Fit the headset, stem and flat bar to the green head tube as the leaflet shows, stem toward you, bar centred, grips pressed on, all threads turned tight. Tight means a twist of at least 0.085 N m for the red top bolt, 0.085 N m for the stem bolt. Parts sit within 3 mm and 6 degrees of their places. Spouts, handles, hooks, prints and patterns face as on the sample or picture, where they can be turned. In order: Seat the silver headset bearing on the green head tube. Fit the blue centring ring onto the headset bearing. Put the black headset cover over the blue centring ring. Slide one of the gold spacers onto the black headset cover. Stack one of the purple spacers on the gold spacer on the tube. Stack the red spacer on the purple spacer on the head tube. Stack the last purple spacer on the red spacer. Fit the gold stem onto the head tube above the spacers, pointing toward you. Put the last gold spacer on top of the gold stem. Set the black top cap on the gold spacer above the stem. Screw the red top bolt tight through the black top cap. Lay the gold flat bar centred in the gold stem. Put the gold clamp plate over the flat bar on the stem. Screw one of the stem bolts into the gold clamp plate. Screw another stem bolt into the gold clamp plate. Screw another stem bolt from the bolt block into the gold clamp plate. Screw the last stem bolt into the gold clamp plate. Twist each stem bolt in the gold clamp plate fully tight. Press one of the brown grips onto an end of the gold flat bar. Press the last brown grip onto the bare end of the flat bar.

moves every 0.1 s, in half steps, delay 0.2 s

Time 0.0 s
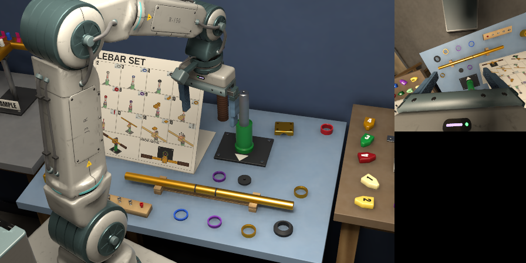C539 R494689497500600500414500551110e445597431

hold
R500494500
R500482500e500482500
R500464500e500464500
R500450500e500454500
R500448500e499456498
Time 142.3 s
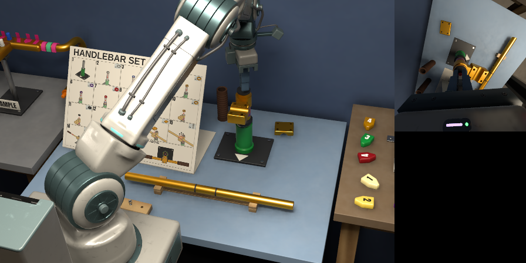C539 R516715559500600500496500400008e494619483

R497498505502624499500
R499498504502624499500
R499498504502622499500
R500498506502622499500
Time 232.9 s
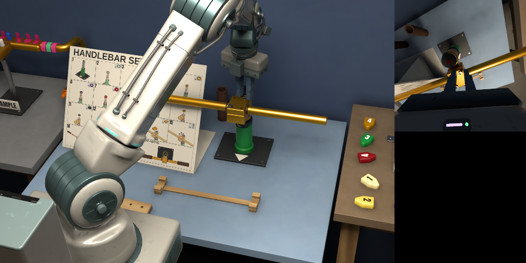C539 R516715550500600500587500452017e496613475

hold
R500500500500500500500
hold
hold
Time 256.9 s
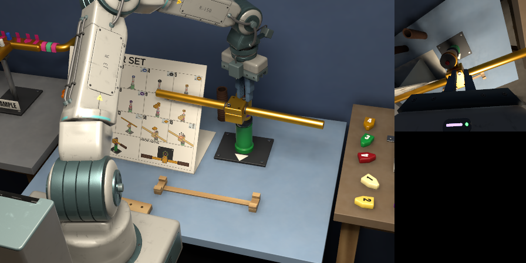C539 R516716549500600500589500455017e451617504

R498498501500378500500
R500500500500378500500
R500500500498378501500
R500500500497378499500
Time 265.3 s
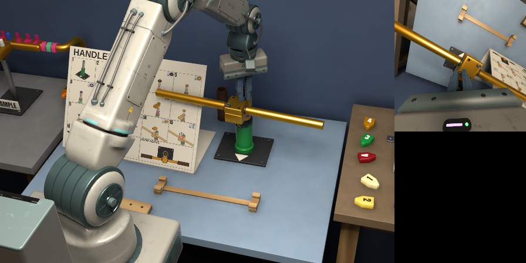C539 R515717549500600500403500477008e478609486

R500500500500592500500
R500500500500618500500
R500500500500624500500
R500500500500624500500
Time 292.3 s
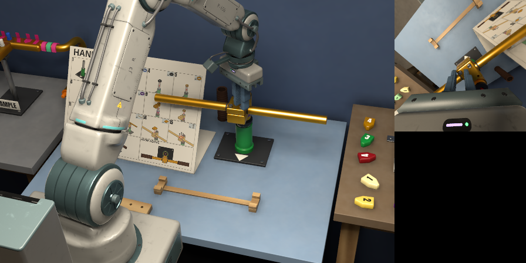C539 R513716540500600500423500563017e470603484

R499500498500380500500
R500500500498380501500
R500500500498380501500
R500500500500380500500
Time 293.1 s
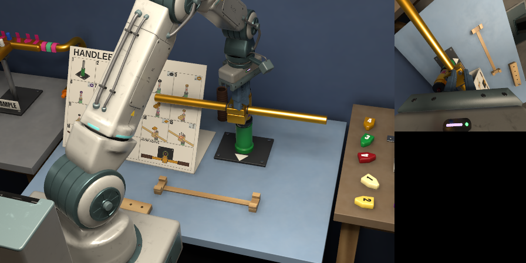C539 R513715540500600500440500420017e482604476

R499500498498380501500
R500502500498380501500
R502504499500380500500
R502504499500380500500
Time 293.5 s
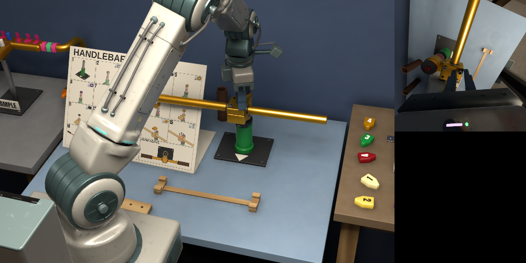C539 R513716540500600500533500405017e490606471

R500502500500380500500
R498502501500406500500
R500502500500450500500
hold
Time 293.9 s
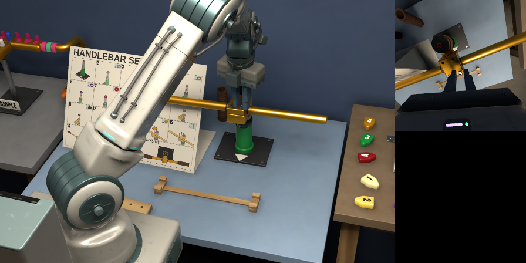C539 R513716540500600500588500452017e496609468

hold
hold
R500498500500502500483
hold
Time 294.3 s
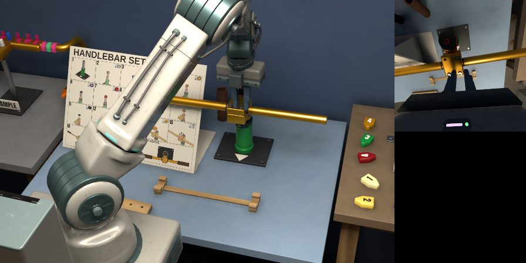C539 R513716540500600500593500464017e498610467

hold
hold
R500500500500526500500
R500500500500572500500
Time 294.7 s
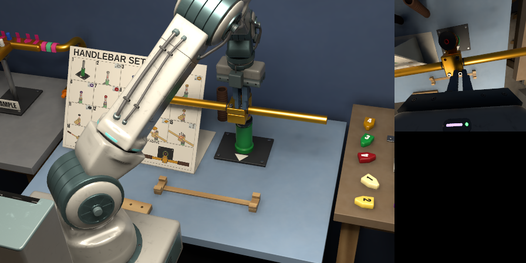C539 R513716540500600500593500463009e498610467

R500500500500606500500
R500500500500618500500
R500498500499620498500
R500498500499620498500
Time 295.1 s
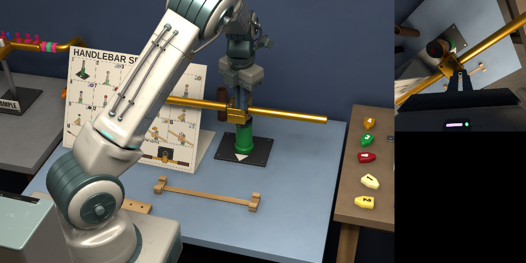C539 R513716540499600500552501415009e493607470

R500500500499620498500
R500500500502620499500
R500498500500620500500
R500498500500620500500
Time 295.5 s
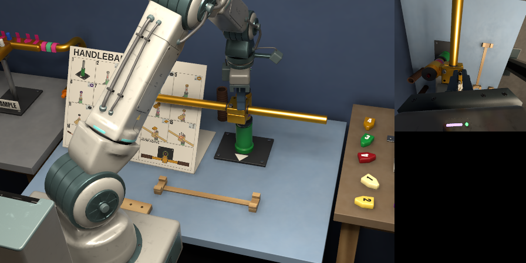C539 R513716540500600500469500405009e485605475

R500498500500620500500
R500498500500620500500
R500498500500620500500
R501500497499620498500
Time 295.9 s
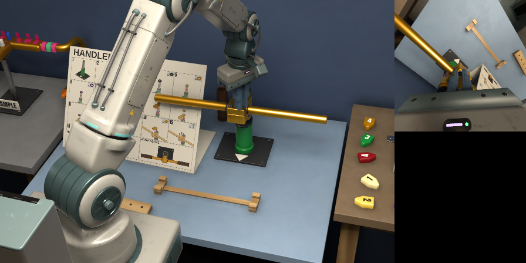C539 R513716540499600500408499461009e479604479

R501500497499620498500
R500498500500620500500
R500498500500620500500
R500498500500620500500
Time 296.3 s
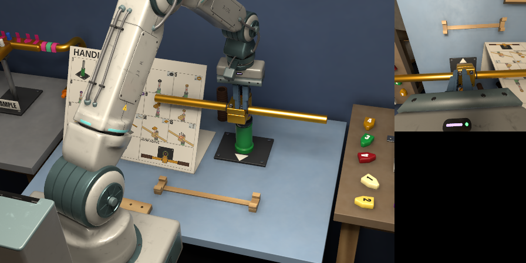C539 R513716540500600500411500545009e472604483

R499500498500622500500
R499500498500620500500
R499500498500620500500
R500500500500620500500
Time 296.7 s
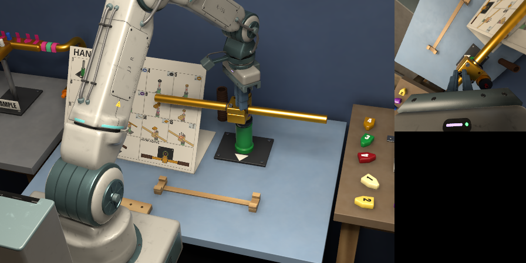C539 R513716540499600501466499594009e468604486

R500498500500620500500
R500498500498620501500
R500500500498620501500
R500500500500620500500
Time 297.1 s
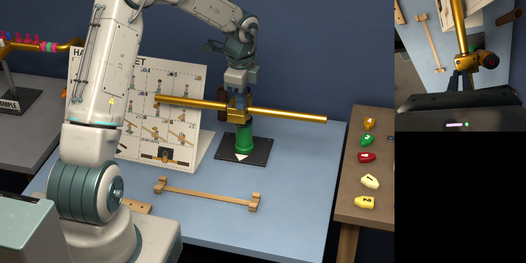C539 R513716540500600501549500587009e461606491

R500500500500620500500
R500500500500620500500
R500498500500620500500
R500498500499620498500
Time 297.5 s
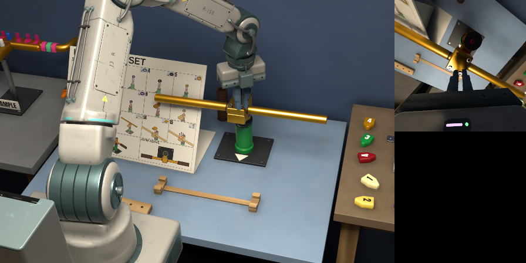C539 R513717540499600500598500520009e455609496

R500498500499620498500
R499500498500622500500
R499500498500596500500
R500500500500548500500
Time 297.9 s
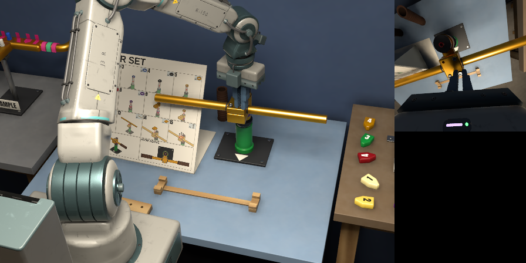C539 R513716540500600500579500439009e448613501

hold
R502498499498502501500
hold
hold
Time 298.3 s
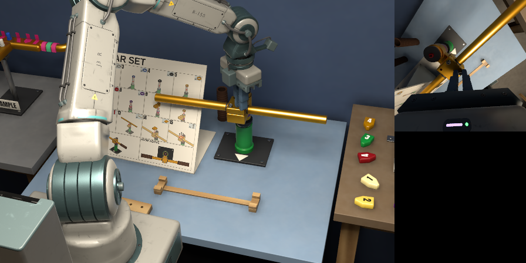C539 R513717540500600500555500416009e445616504

hold
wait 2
R499498498
hold
hold
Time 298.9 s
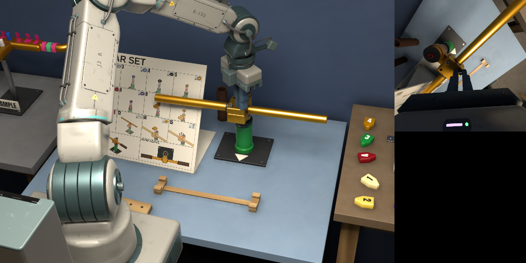C539 R513717540500600500555500416009e445616504

R499498498500500500510
R499498498500500500508
hold
R500500500
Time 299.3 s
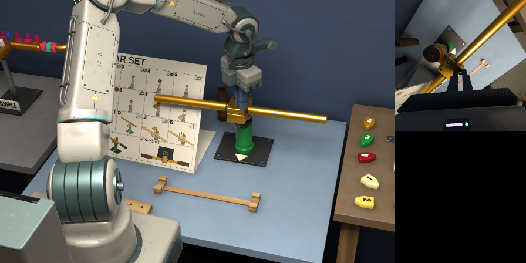C539 R513716540500600500555500416018e445616504

R500500500500478500500
R500498500500432500500
R500496500500396500500
R502496499499382498500
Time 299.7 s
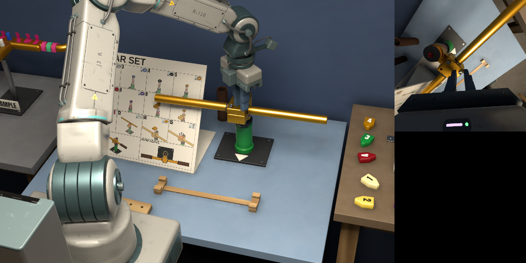C539 R513716540500600500564500423017e446614502

R500498500499380498500
R500498500500380500500
R500500500500380500500
R502500499500380500500
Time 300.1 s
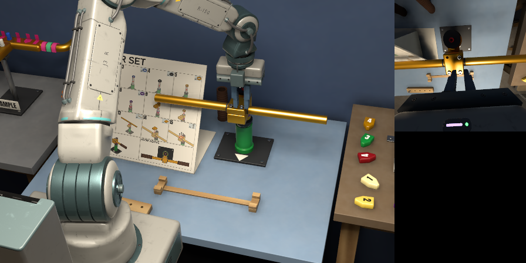C539 R513716540501600500599499485017e451610498

R500500500500380500500
R500500500500380500500
R500500500498380501500
R500500500498380501500
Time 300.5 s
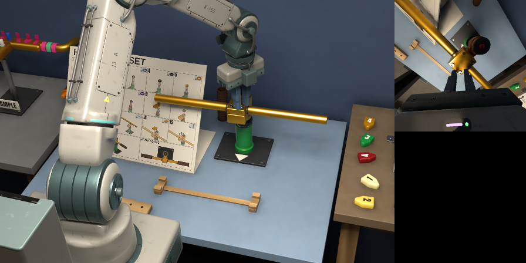C539 R513716540500600500576500565017e458607493

R500500500500378500500
R500498500500380500500
R499498498500380500500
R500500500500380500500
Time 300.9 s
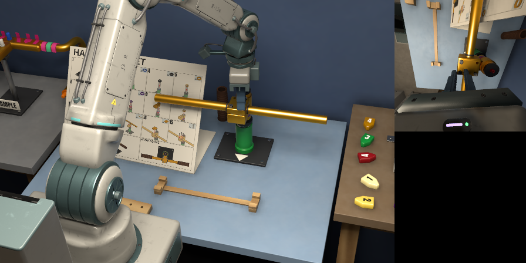C539 R513716540500600500499500600017e464605488

R500502500498380501500
R500500500498380501500
R500500500500380500500
R500498500500380500500
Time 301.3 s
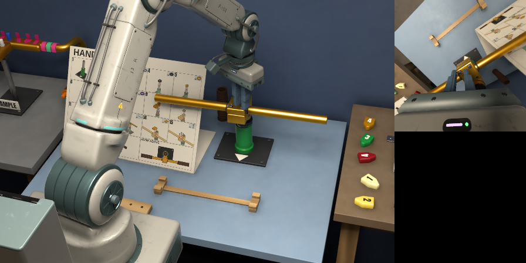C539 R513716540500600500424500565017e471603484

R499500498500380500500
R500500500500380500500
R500500500500380500500
R500500500499380498500
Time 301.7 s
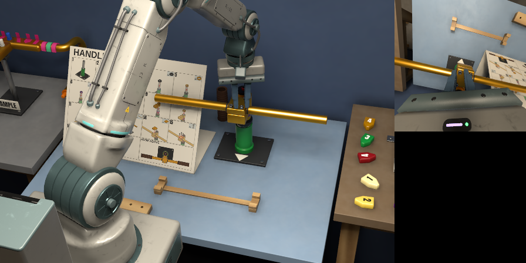C539 R513716540500600500403500474017e479603478

R500502500500380500500
R500502500498380501500
R502500499498380501500
R500500500500380500500
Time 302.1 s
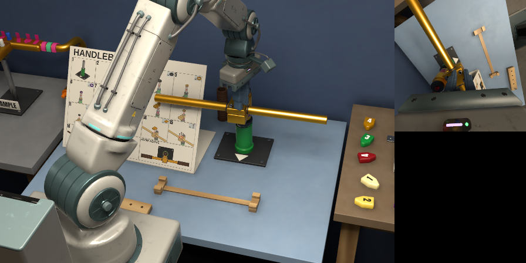C539 R513716540500600500447500415017e484604475

R500500500500380500500
R500502500500380500500
R500504500500380500500
R499504498500378500500
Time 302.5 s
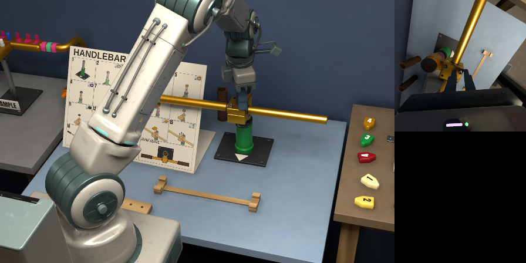C539 R513716540500600500530500405017e491606471

R499502498498400501500
R500500500500446500500
R501502502500484500500
R500500500
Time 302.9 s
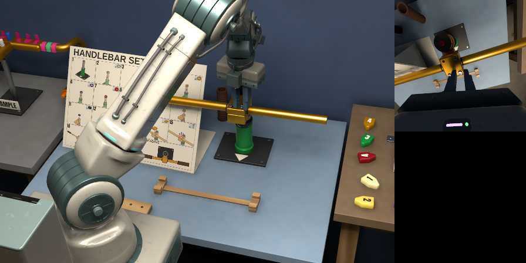C539 R513716540500600500592500461017e498610467

hold
R500500500500502500483
hold
hold
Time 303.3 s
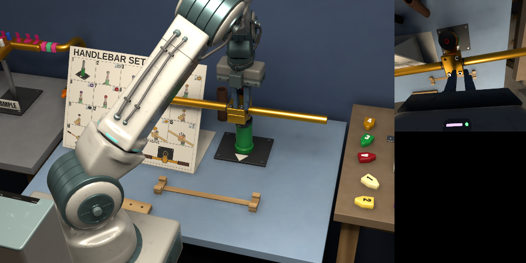C539 R513716540500600500593500464017e498610467

hold
R500500500500522500500
R500500500500566500500
R500500500500602500500
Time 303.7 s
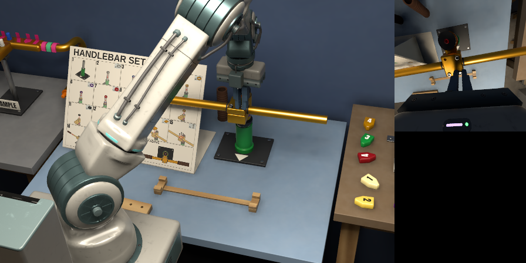C539 R513716540500600500593500463008e498610467

R500500500502618499500
R500500500501620497500
R500500500499620498500
R500500500500620500500
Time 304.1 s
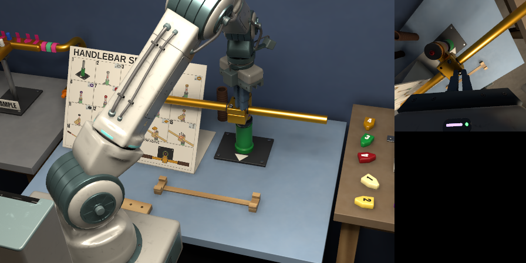C539 R513716540499600500554501416008e493608470

R500500500500620500500
R500500500500620500500
R499498498500620500500
R499498498500620500500
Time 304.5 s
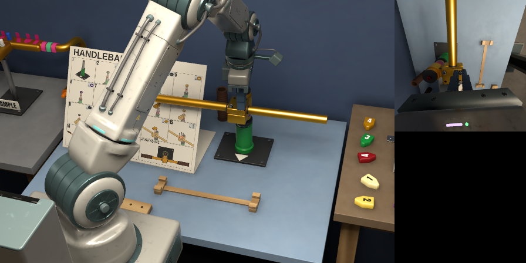C539 R513716540500600501471500404008e486605474

R499500498500622500500
R499500498498622501500
R499498498498620501500
R499498498500620500500
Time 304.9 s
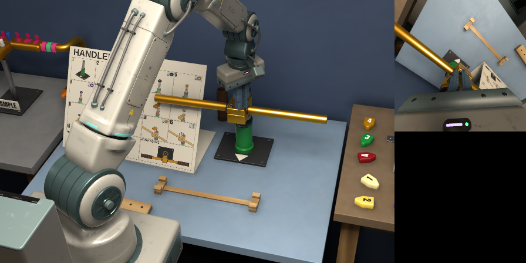C539 R513717540500600501405500470008e478604479

R499498498500620500500
R499498498500620500500
R501500497500620500500
R501500497500620500500
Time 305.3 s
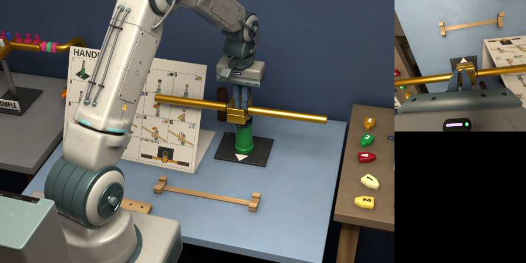C539 R513716540500600500415500553007e471604484

R499500498500620500500
R499500498500620500500
R499500498500620500500
R499500498498620501500
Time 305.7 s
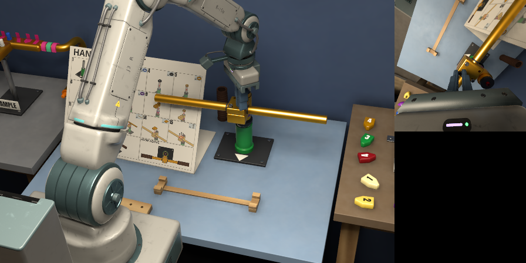C539 R513717540500600501474499597007e466604487

R500498500498620501500
R500500500500620500500
R500500500500620500500
R500500500500620500500
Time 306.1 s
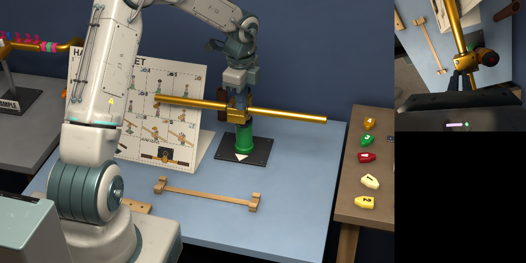C539 R513717540500600500556500583008e460606492

R500500500500620500500
R500500500500620500500
R500500500500622500500
R502500499500622500500
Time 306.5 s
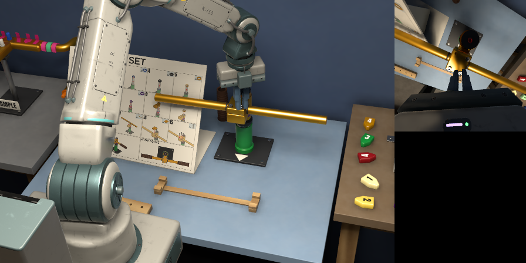C539 R513717540500600500599500512008e453609497

R502500499500622500500
R502500499500600500500
R502498499499556498500
hold
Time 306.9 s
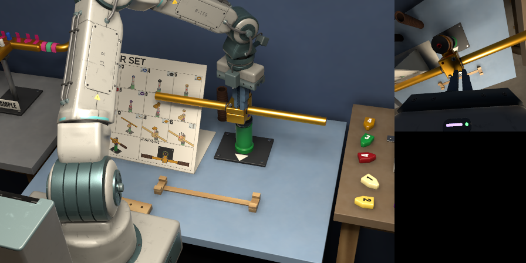C539 R513717540499600500567501426008e446615503

hold
R503500497
R503500497498500501510
R501500497498500501509
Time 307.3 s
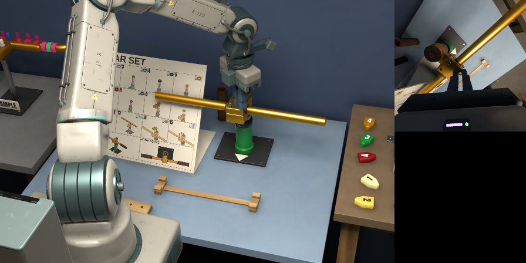C539 R513717540500600500555500417008e445615503

hold
hold
hold
hold
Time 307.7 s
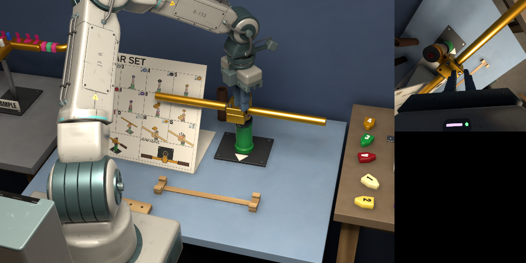C539 R513717540500600500555500417017e445616504

hold
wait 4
R498484501
R496468499500498500500
R479470494500486500500e478478484
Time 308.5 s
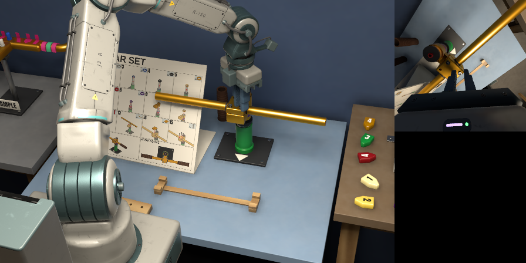C539 R513717540500600500555500417017e445615503

R456484488500470500500e467472477
R426504481500452500500
R407518474500438500500
R397530469500430500500
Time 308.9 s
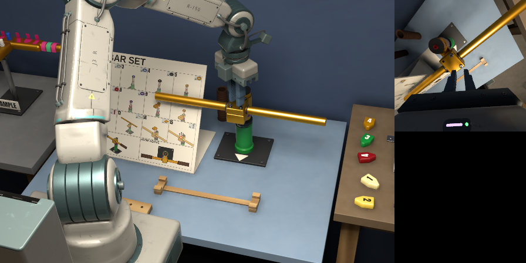C539 R509712539500600500563500423017e441612500

R395536470500430500503
R393538471500430500500
R395540470500428500500
R395542470500428500500
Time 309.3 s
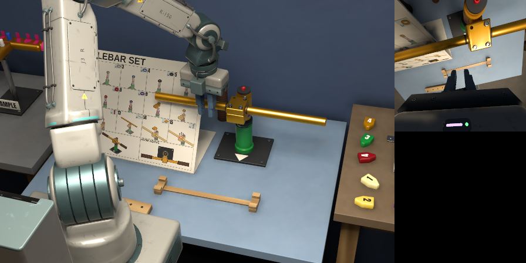C539 R489717533500600500592500460020e433603492

R395544470500430500500
R395546470498430501500
R395546470498430501500
R396548472500430500500
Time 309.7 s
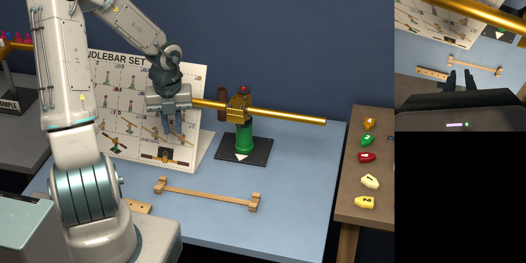C539 R467726527501600500599499510020e428599485

R396548472501430502503
R399548471500432500500
R404548471500434500500
R407550474500438500500
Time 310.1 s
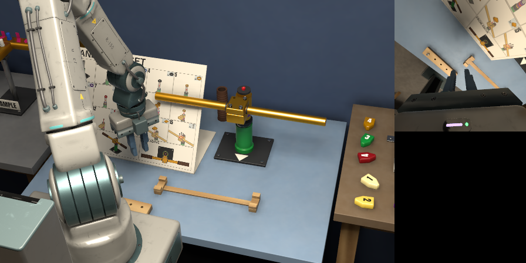C539 R442737520500600500578500563023e423599485

R411552475499442503500
R421556480501448502500
R437556481500458500500
R461550490500474500500
